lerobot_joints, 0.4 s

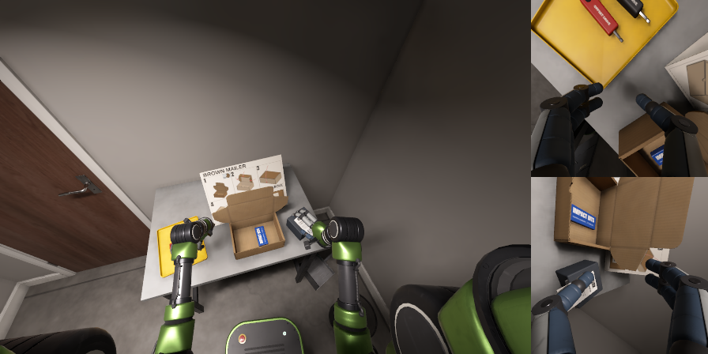R joints 9 -16 133 11 -104 -37, 458 -182 246, 70 44 -56, 47 30 83, 72, tips 0 -45 146, 12 44 146, -12 44 146. L joints 1 -8 110 15 -65 140, 489 227 120, 9 17 -98, 84 -54 -2, 46, tips 0 32 146, 12 -31 147, -12 -31 147. Torso joints 817. Base. Camera 109 -8 941, 66 -6 -75, -10 -100 0
{"right_j1.pos": 8.8, "right_j2.pos": -15.9, "right_j3.pos": 132.7, "right_j4.pos": 10.8, "right_j5.pos": -104.0, "right_j6.pos": -37.2, "right_grip.pos": 57, "right_thumb_x.pos": 0.0, "right_thumb_y.pos": -45.2, "right_thumb_z.pos": 145.6, "right_index_x.pos": 11.5, "right_index_y.pos": 43.7, "right_index_z.pos": 146.4, "right_middle_x.pos": -11.5, "right_middle_y.pos": 43.7, "right_middle_z.pos": 146.4, "left_j1.pos": 1.0, "left_j2.pos": -7.8, "left_j3.pos": 110.3, "left_j4.pos": 14.6, "left_j5.pos": -64.7, "left_j6.pos": 140.3, "left_grip.pos": 36, "left_thumb_x.pos": 0.0, "left_thumb_y.pos": 32.0, "left_thumb_z.pos": 145.8, "left_index_x.pos": 11.5, "left_index_y.pos": -30.8, "left_index_z.pos": 146.7, "left_middle_x.pos": -11.5, "left_middle_y.pos": -31.1, "left_middle_z.pos": 146.8, "t1.pos": 817.5, "forward.pos": 0.0, "left.pos": 0.0, "turn_left.pos": 0.0}

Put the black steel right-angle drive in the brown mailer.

{"right_j1.pos": 8.8, "right_j2.pos": -15.9, "right_j3.pos": 132.7, "right_j4.pos": 10.8, "right_j5.pos": -104.0, "right_j6.pos": -37.1, "right_grip.pos": 57, "right_thumb_x.pos": 0.0, "right_thumb_y.pos": -45.5, "right_thumb_z.pos": 145.8, "right_index_x.pos": 11.5, "right_index_y.pos": 44.0, "right_index_z.pos": 146.4, "right_middle_x.pos": -11.5, "right_middle_y.pos": 44.0, "right_middle_z.pos": 146.4, "left_j1.pos": 11.9, "left_j2.pos": 4.2, "left_j3.pos": 96.4, "left_j4.pos": 2.1, "left_j5.pos": -61.6, "left_j6.pos": 157.8, "left_grip.pos": 36, "left_thumb_x.pos": 0.0, "left_thumb_y.pos": 31.6, "left_thumb_z.pos": 146.3, "left_index_x.pos": 11.5, "left_index_y.pos": -30.7, "left_index_z.pos": 147.0, "left_middle_x.pos": -11.5, "left_middle_y.pos": -30.5, "left_middle_z.pos": 146.6, "t1.pos": 817.5, "forward.pos": 0.0, "left.pos": 0.2, "turn_left.pos": 0.0}
